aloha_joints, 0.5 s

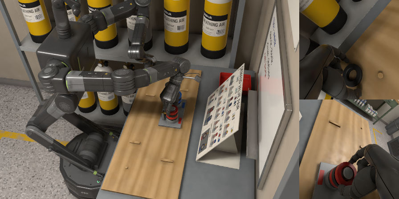R joints 98 0 -107 52 91 -114 158, 544 -96 922, 0 0 -100, -35 -94 0, 34, tips 15 13 124, 15 80 126, 6 45 62, -10 43 56, -22 42 51. L joints 105 42 -126 131 66 -99 164, 349 258 849, 0 0 -100, -31 -95 0, 46, tips 15 -5 124, 15 -88 125, 7 -44 74, -10 -40 66, -21 -39 60. Torso joints 267. Base. Camera 734 -1142 2049, -20 68 -70, 97 23 -5
[1.832, 0.737, -2.196, 2.293, 1.150, -1.725, 2.854, 0.47, 0.015, -0.005, 0.124, 0.015, -0.088, 0.125, 0.007, -0.044, 0.074, -0.010, -0.040, 0.066, -0.021, -0.039, 0.060, 1.715, 0.008, -1.868, 0.906, 1.586, -1.998, 2.756, 0.35, 0.015, 0.013, 0.124, 0.015, 0.080, 0.126, 0.006, 0.045, 0.062, -0.010, 0.043, 0.056, -0.022, 0.042, 0.051, 0.267, 0.000, 0.000, 0.000]

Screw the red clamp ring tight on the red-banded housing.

[1.825, 0.734, -2.198, 2.289, 1.146, -1.722, 2.856, 0.47, 0.015, -0.006, 0.124, 0.015, -0.088, 0.125, 0.007, -0.044, 0.074, -0.010, -0.040, 0.065, -0.021, -0.039, 0.060, 1.841, 0.206, -1.968, 1.458, 1.324, -1.661, 2.271, 0.48, 0.015, 0.004, 0.124, 0.015, 0.088, 0.125, 0.006, 0.044, 0.068, -0.010, 0.043, 0.059, -0.022, 0.042, 0.054, 0.269, 0.000, 0.000, 0.000]
